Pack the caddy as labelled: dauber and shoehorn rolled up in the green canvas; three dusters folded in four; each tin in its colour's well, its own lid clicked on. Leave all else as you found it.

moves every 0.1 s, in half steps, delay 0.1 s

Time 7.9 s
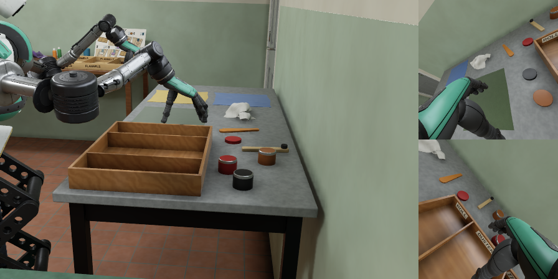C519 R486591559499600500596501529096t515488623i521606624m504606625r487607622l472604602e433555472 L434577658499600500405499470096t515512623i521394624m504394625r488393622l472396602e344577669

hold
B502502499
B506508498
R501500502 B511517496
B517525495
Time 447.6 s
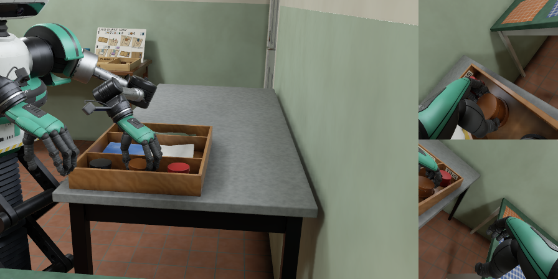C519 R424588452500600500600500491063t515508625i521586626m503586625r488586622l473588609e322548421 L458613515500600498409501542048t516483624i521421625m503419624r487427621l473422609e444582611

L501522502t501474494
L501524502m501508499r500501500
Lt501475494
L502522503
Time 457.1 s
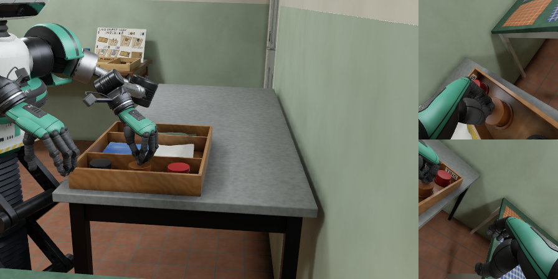C519 R424588452500600500600500491063t515508625i521586626m503586625r488586622l473588609e322548421 L459608515500600499410500543000t513454622i520449625m504451625r487449621l473447609e445581610

Lt505483492i500514494m500505497
Lt503491496i501509497m500503499
Lt502500499i501504499m499500500
Lt501504501i500501500m500499501
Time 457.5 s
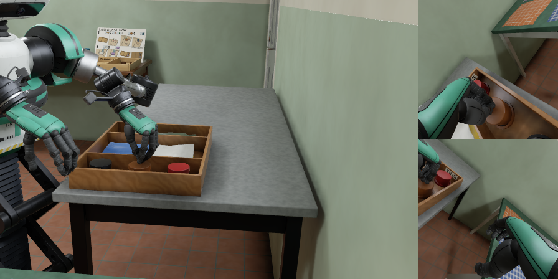C519 R424588452500600500600500491063t515508625i521586626m503586625r488586622l473588609e322548421 L459607515500600500410500543000t514455622i522449626m503450625r487449621l473447609e445580610

Lt501504500m500499500r500499500
Lt500511502i501491502m499491502r499491502l498491502
L497498500t500526503i502475503m499474503r500479502l497479503
Lt500535501i501466501m500468501r499470501l499468500
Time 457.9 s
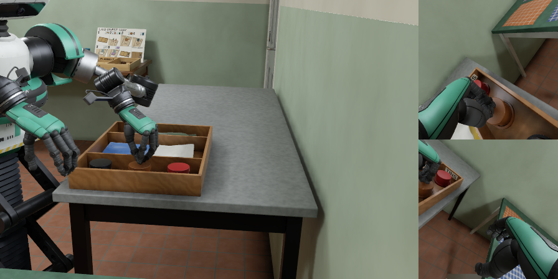C519 R424588452500600500600500491063t515508625i521586626m503586625r488586622l473588609e322548421 L459607515500600500410500543002t514463623i522446627m503445626r487444623l472442611e445580610

Lt501528500i500469499m501470499r501477499l501474498
Li498482497m501484498l502485497
L499500498501498502500i498492497m501493498r501490498l502493498
Lr500493499l501497499
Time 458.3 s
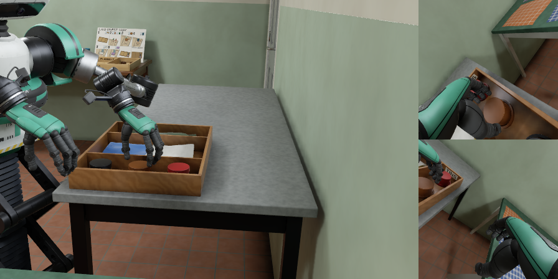C519 R424588452500600500600500491063t515508625i521586626m503586625r488586622l473588609e322548421 L459607515500600500409500542068t515495624i522412626m503412626r488416622l472412610e446581609

L500500500500500500500
Lt500499500
Li500501500
L498500501
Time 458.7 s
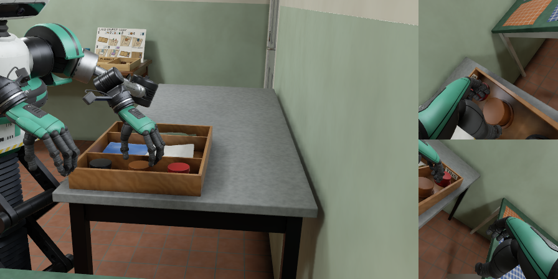C519 R424588452500600500600500491063t515508625i521586626m503586625r488586622l473588609e322548421 L459607515500600500409500542069t515495624i521411625m504411625r487411621l472409609e446581609

hold
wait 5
L500502500
L500506500
L500510500
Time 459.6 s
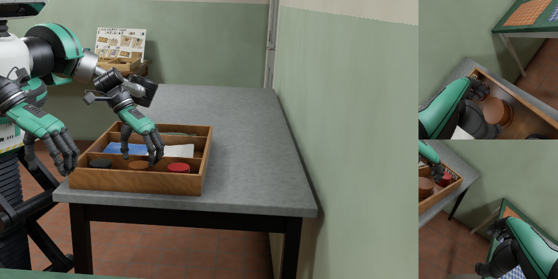C519 R424588452500600500600500491063t515508625i521586626m503586625r488586622l473588609e322548421 L459607515500600500409500542068t515495624i521412625m504411625r487411621l472409609e445581609

L500512500
L500514500
L498512501
L498510501
